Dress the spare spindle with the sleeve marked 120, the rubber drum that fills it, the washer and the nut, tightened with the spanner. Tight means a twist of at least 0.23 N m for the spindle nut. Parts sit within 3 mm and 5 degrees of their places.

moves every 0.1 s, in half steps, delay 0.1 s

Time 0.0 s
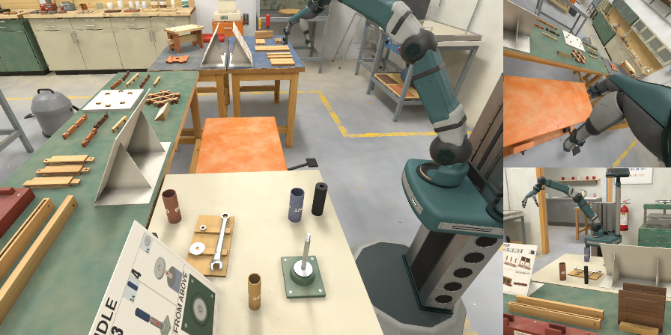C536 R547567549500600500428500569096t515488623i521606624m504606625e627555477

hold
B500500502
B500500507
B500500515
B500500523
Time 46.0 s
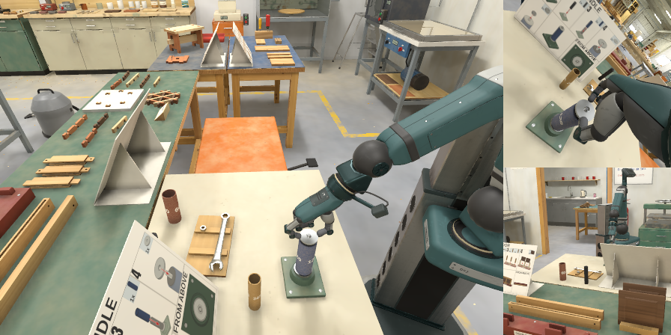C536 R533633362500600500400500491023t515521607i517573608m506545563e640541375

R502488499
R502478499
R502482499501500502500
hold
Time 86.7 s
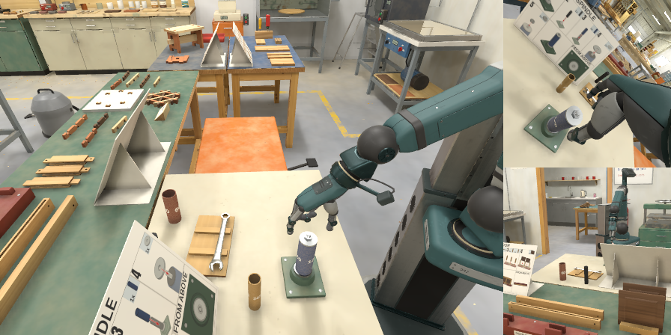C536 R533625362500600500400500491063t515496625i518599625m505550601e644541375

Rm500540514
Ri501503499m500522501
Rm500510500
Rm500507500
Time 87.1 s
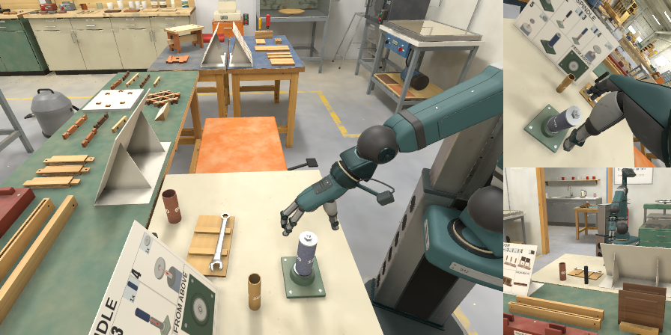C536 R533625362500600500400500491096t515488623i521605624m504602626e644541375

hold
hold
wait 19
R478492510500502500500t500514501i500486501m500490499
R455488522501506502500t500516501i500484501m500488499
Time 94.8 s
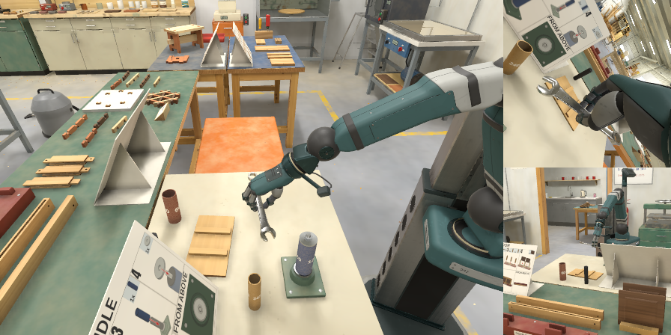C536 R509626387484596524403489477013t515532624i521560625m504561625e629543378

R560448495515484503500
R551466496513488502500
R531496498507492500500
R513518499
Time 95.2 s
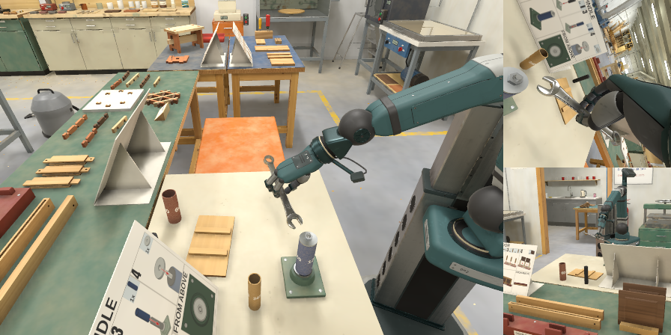C536 R520617386479592532406490467013t515532624i521560625m504561625e641541377

R502518499
R500508500
R500504500
R500502500
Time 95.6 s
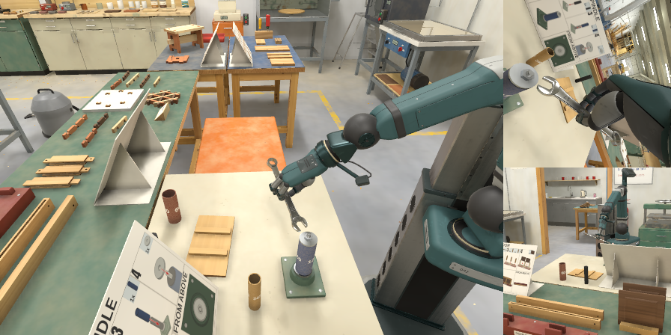C536 R522620386478592532407490466013t515532624i521560625m504561625e641541377

hold
hold
R500500500
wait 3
R502500499
R502504499
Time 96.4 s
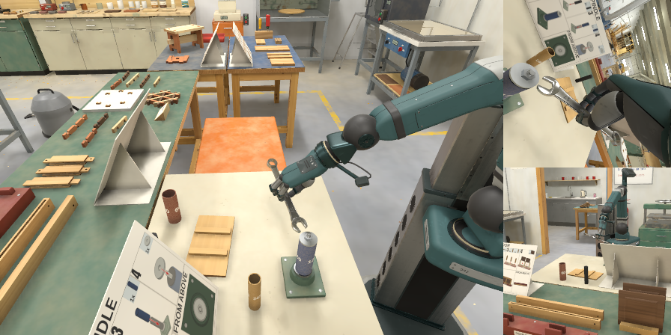C536 R522620386478592532407490466013t515532624i521560625m504561625e641541377

R502504499498502501500
R502506499496504500500
R502506499
R502504499498502501500
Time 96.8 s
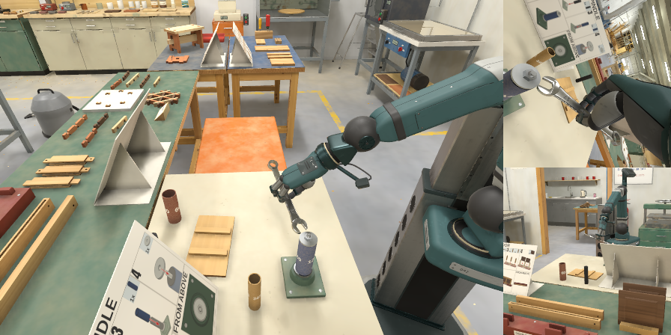C536 R522622386479593531406489467013t515532624i521560625m504561625e641541377

R502504499498502501500
R503504498498502501500
R503506498497502499500
R502504496497502499500
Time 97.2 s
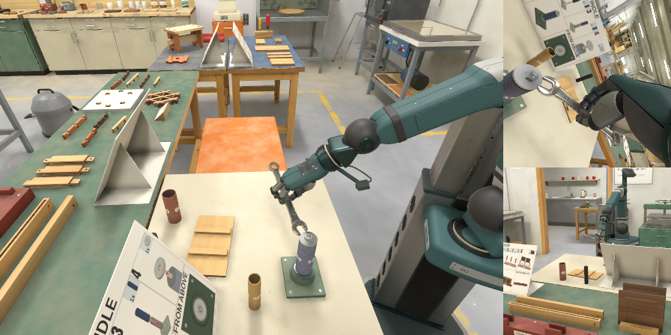C536 R523623386479593530406488469013t515532624i521560625m504561625e641541377

R504502495
R504502495498500501500
R506502494
R505500493497500499500
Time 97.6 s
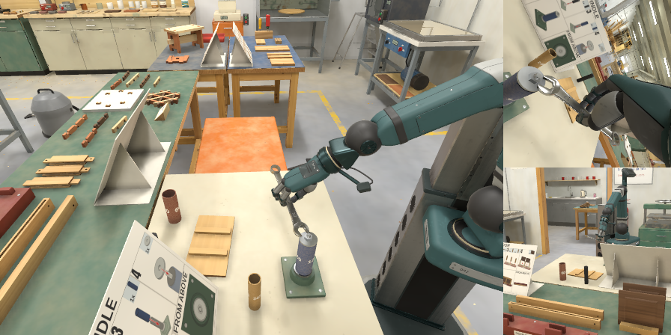C536 R523624385479593529405488470013t515532624i521560625m504561625e641541377

R505500493
R507500492
R507500492499500498500
R505500493
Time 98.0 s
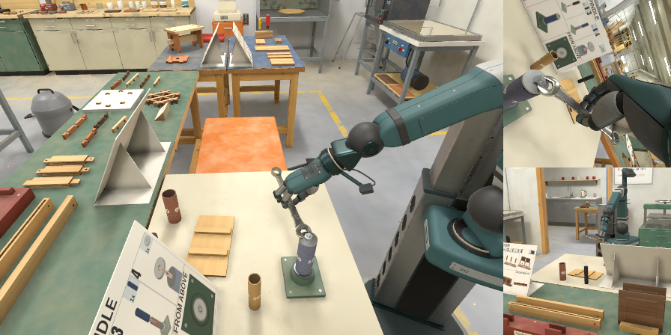C536 R524624383479594528405488470013t515532624i521560625m504561625e642541377

R505502493497500499500
R507502492
R507500492497500499500
R505500493
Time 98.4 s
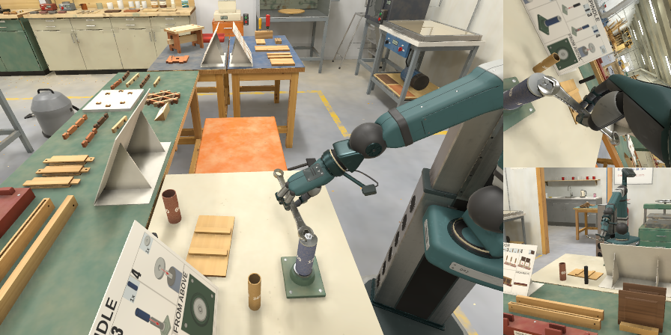C536 R526624382480594526405488470013t515532624i521560625m504561625e643541376

R503500494
hold
hold
hold
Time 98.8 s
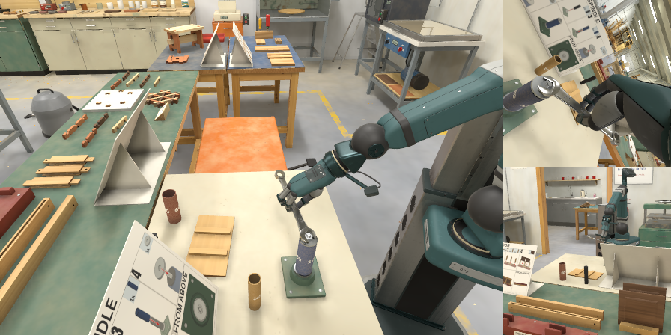C536 R526624381480595526405488470013t515532624i521560625m504561625e644541376

R503502501496504498500
R505506504491510496500
R505508504491512496500
R506508503491510496500t504514495i499489496
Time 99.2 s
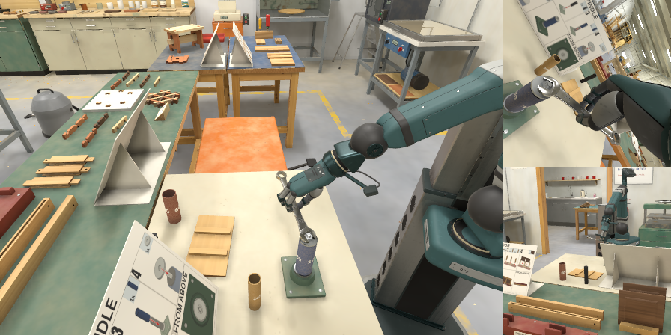C536 R527625381483596523404489475013t515532624i521560625m504561625e643541376

R507508505491510496500
R507508505491512496500
R508508502491512496500
R508508502491512496500
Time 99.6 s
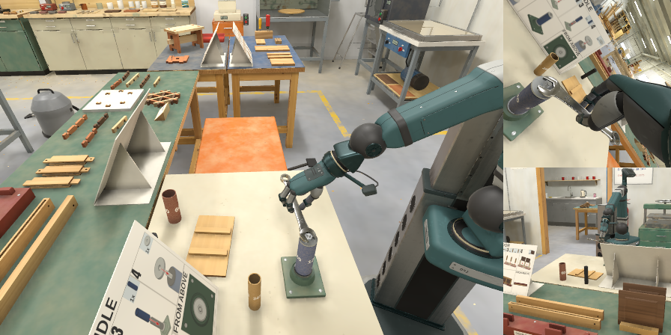C536 R528627382487598517402490484013t515532624i521560625m504561625e643541376

R509508504491512496500
R509510504491512496500
R508508502491512496500
R510508501489512497500
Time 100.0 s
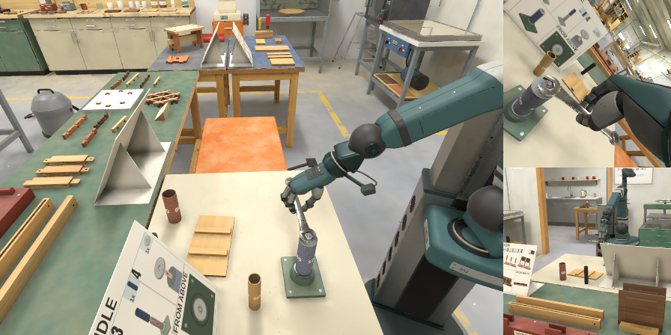C536 R530629383491599511401492493013t515532624i521560625m504561625e643541377

R510508501489512497500
R510508501489512497500
R510508501489512497500
R510506501490512499500
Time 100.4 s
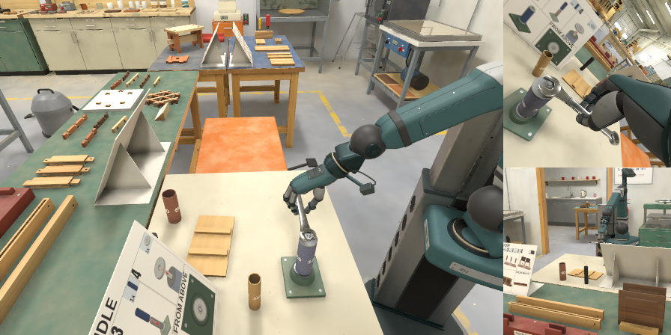C536 R532631383494600503400494505013t515532624i521560625m504561625e643541377

R512506500490512499500
R512508500491512496500
R511508498491512496500
R509506499490514499500
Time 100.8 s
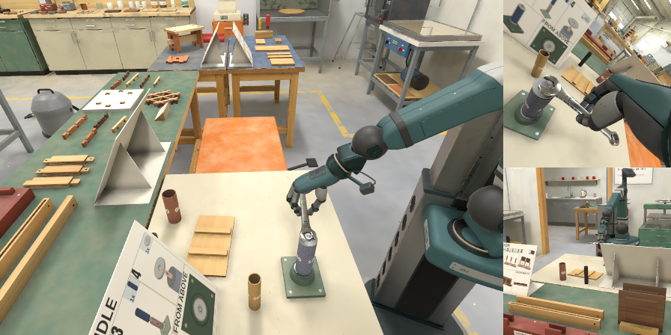C536 R534632383495600498401496513013t515533624i521560625m504561625e644541377

R511506498490514499500
R512504497492510498500
R512504497495508499500
R512502497496504500500
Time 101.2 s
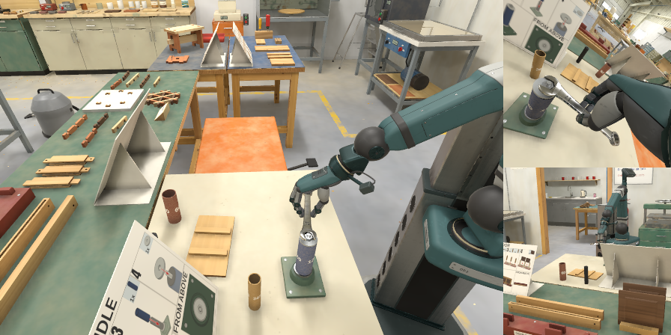C536 R536633383496600492402498522013t515533624i521560625m504561625e645540377

R511500496498502501500
R509500495
hold
hold
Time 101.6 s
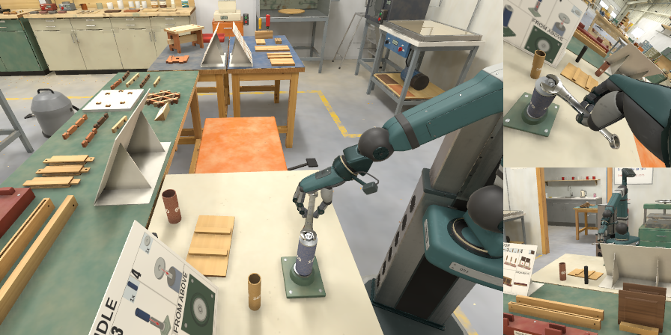C536 R538633383495599490403497523013t516533623i521561625m504561625e647540376

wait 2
R504500495
R509500495501500502500
R512500493
R512500493
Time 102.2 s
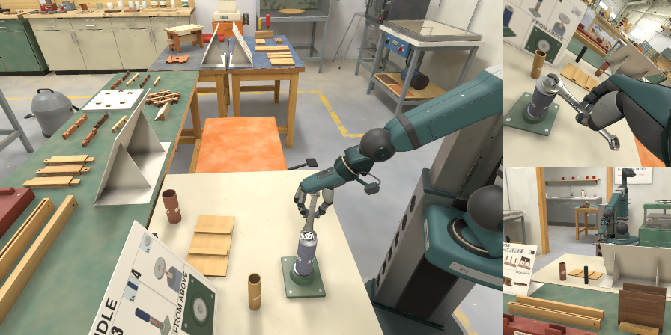C536 R539633382494599490403496523013t516533623i521561625m504561625e648540376

R512502493500500500500t501513497
hold
hold
hold
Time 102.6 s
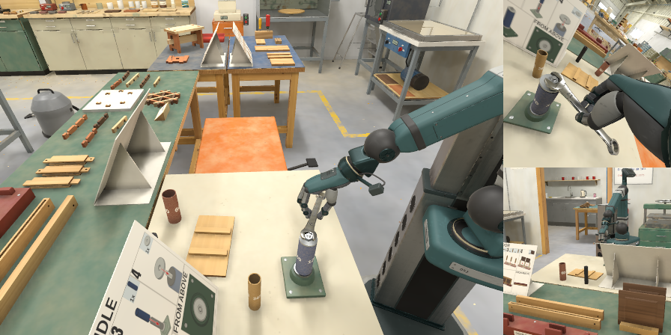C536 R540633382494599490403496524013t517534624i521562626m504560625e650540376

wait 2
R496500498
R493498500
R494498506502500499500t499513496
R498498513
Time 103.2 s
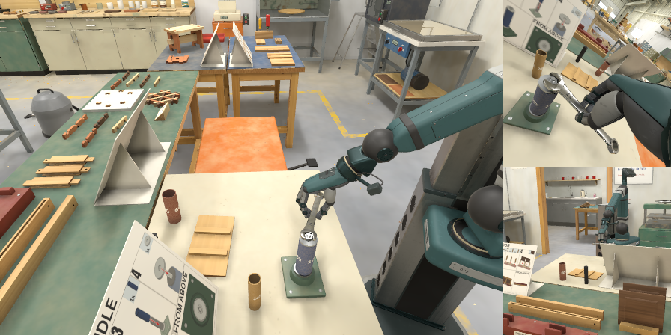C536 R540633382494599490403496524013t517533624i521561626m504560625e649540376

R502498515502502499500
R501498518500504500500
R492498518
R486496520502502499500
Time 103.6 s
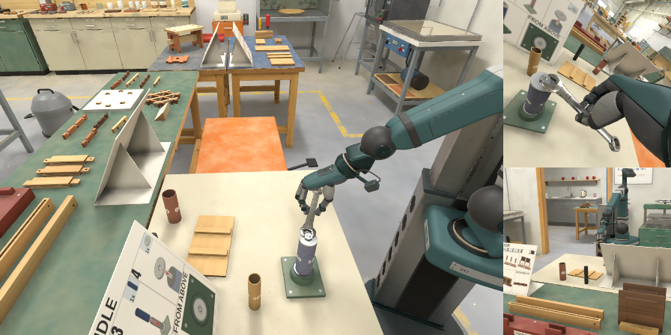C536 R539633386494599491403496526013t516533624i521561625m504560625e649540376

R481490523505498497500
R481482523509494499500
R481462515507494500500
R478448506
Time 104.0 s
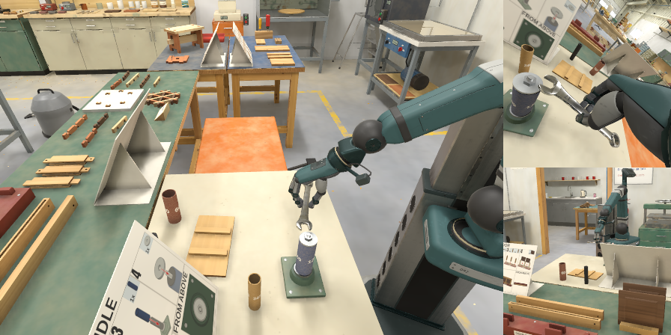C536 R535629390495600496403496523013t515532624i521560625m504561625e645540377

R452464500503496501500
R422492497503494501500
R408524498503494501500
R410548497503494501500
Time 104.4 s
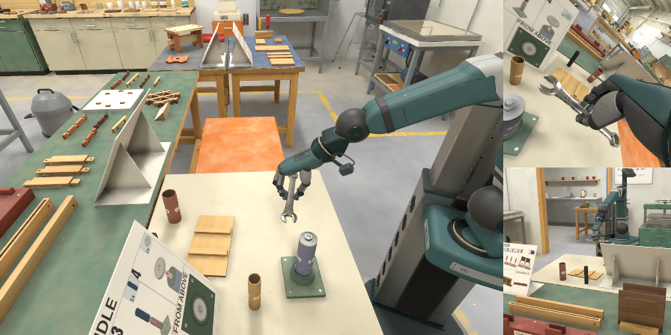C536 R523625390495600497402496519013t515532624i521560625m504561625e638541378

R414560495503494501500
R414566495503494501500
R415566496502494503500
R417564497502496503500
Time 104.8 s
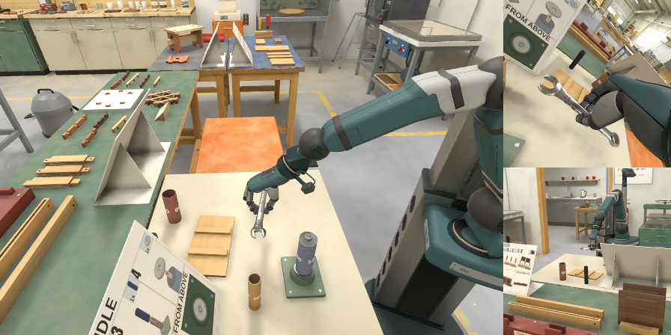C536 R504638390496600498401497515013t515532624i521560625m504561625e616548380

R417566497502496503500
R419566496504494502500
R428564495
R438560497501498502500
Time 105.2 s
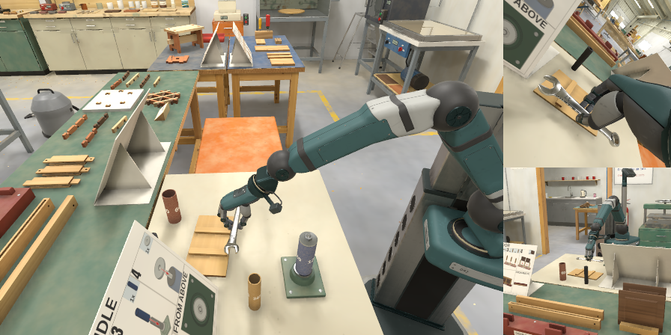C536 R486653389496600500401496511013t515532624i521560625m504561625e597559382

R452554498501498502500
R467548498502498503500
R483536498
R495526499t501511496i499492497m500497499
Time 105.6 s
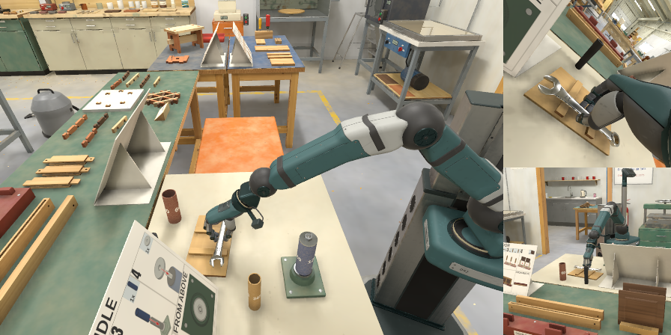C536 R476664389495600501401495509013t515532624i521560625m504561625e586570382

R500512500500500500500t500504499i500497499m500499500
Rt500499500i500501500m500501500
Rt500497500i500503500m500503500
R500500500t500495500i500505500m500505500
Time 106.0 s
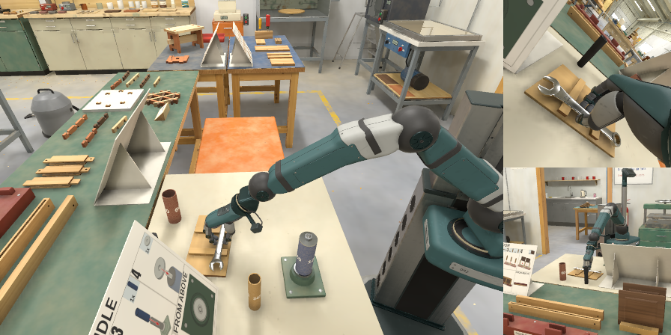C536 R476666389495600501401495509016t515531625i521561625m504562625e584572382

Rt500492500i500509500m500509500
Rt500494500i500507500m500506500
hold
hold
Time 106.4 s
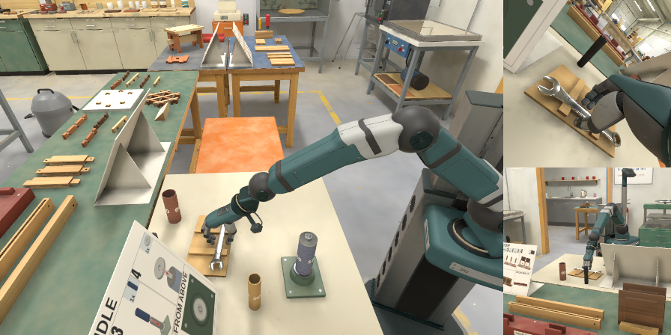C536 R476667389495600501401495509031t515524625i521570625m504569625e584572382

Rt501500500
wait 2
R502476499
R503452501
R509430499
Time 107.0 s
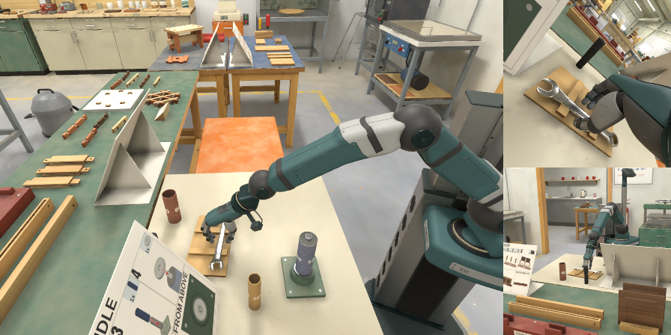C536 R476661389495600501401495509031t515523624i521570625m504569625e586570382

R515422498499500498500t500494500i500506500m500507500
R524420498500500496500t500482500i500518500m500518500
R529426497499500494500t500482500i500518500m500519500
R527436498m500513500
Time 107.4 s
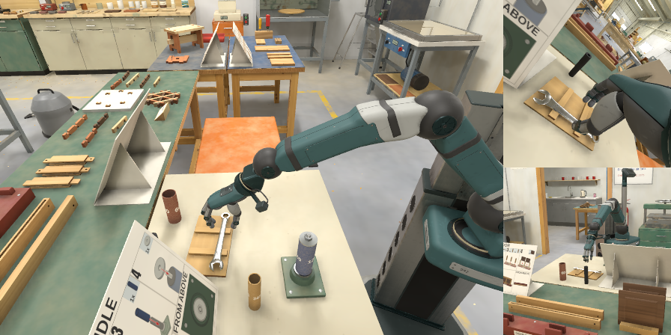C536 R481645388497600500400497509059t515510625i521585626m504584625e594562381

R524446498500500496500
R521456500
R515468498501500497500
R509482499
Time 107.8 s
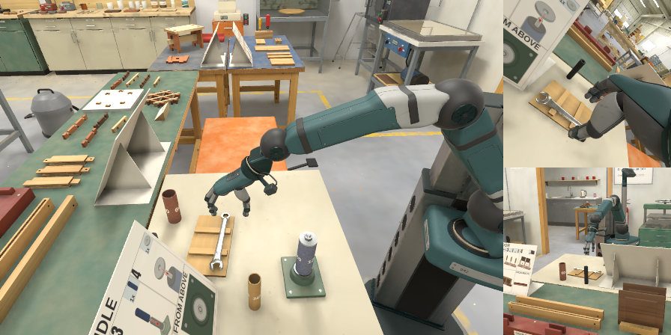C536 R485635388499600500400499509069t515505624i521589625m504589625e599558381

hold
hold
hold
hold
